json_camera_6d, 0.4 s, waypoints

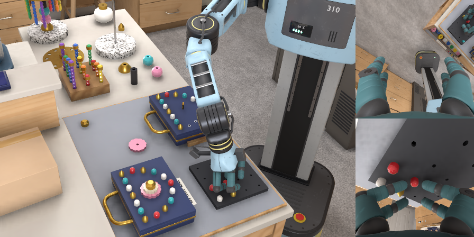R 147 176 1198, 29 80 52, 33 -59 73, 22, tips 18 -19 109, 19 19 109, -19 19 109, -19 -19 109. L 474 -54 994, -3 77 64, -90 -29 31, 112, tips 19 66 131, 19 -66 131, -19 -66 131, -19 66 131. Base. Camera 920, 3 -77 -64
{"right": {"position": [0.147, 0.176, 1.198], "rotation": [-0.898, 0.035, 0.438, 0.334, -0.593, 0.733], "gripper": 0.022, "thumb": [0.018, -0.019, 0.109], "index": [0.019, 0.019, 0.109], "middle": [-0.019, 0.019, 0.109], "ring": [-0.019, -0.019, 0.109]}, "left": {"position": [0.474, -0.054, 0.994], "rotation": [-0.425, 0.569, -0.704, -0.905, -0.295, 0.308], "gripper": 0.112, "thumb": [0.019, 0.066, 0.131], "index": [0.019, -0.066, 0.131], "middle": [-0.019, -0.066, 0.131], "ring": [-0.019, 0.066, 0.131]}, "base": [0.000, 0.000, 0.000]}

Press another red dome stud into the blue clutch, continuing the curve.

{"right": {"position": [0.146, 0.178, 1.200], "rotation": [-0.899, 0.036, 0.437, 0.333, -0.594, 0.733], "gripper": 0.011, "thumb": [0.018, -0.013, 0.109], "index": [0.019, 0.013, 0.109], "middle": [-0.019, 0.014, 0.109], "ring": [-0.019, -0.014, 0.109]}, "left": {"position": [0.474, -0.054, 0.994], "rotation": [-0.425, 0.569, -0.704, -0.905, -0.295, 0.308], "gripper": 0.112, "thumb": [0.019, 0.066, 0.131], "index": [0.019, -0.066, 0.131], "middle": [-0.019, -0.066, 0.131], "ring": [-0.019, 0.066, 0.131]}, "base": [0.000, 0.000, 0.000]}
